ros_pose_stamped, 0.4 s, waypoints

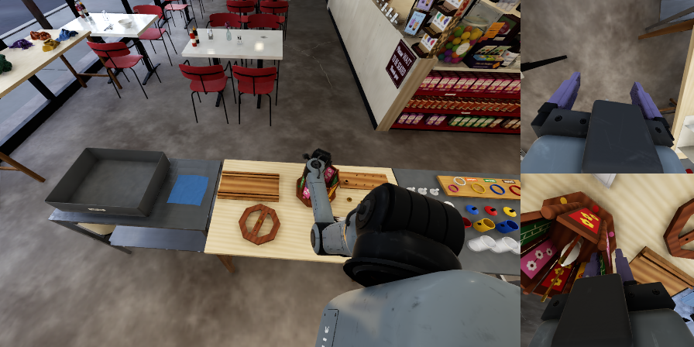R 171 -657 170, 0 0 -100, 46 89 0, 30. L 277 169 290, 18 0 -98, 0 -100 0, 94. Base. Head -66 55. Camera 190 -66 1021, 24 -52 -82, -91 -41 0
right_pose: {position: {x: 0.1711, y: -0.6568, z: 0.1699}, orientation: {x: 0.234, y: 0.972, z: 0.000, w: 0.001}}
right_gripper: {position: 0.0299}
left_pose: {position: {x: 0.2770, y: 0.1685, z: 0.2903}, orientation: {x: -0.996, y: -0.001, z: -0.092, w: 0.001}}
left_gripper: {position: 0.0940}
base: {forward: 0.0000, left: 0.0000, turn_left: 0.000}
head: {pan: -1.149, tilt: 0.958}

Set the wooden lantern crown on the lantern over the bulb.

right_pose: {position: {x: 0.1825, y: -0.6439, z: 0.2095}, orientation: {x: 0.234, y: 0.972, z: -0.001, w: 0.002}}
left_pose: {position: {x: 0.2768, y: 0.1684, z: 0.2902}, orientation: {x: -0.996, y: 0.000, z: -0.090, w: 0.001}}
base: {forward: -0.0003, left: 0.0000, turn_left: 0.000}
head: {pan: -1.143, tilt: 0.959}
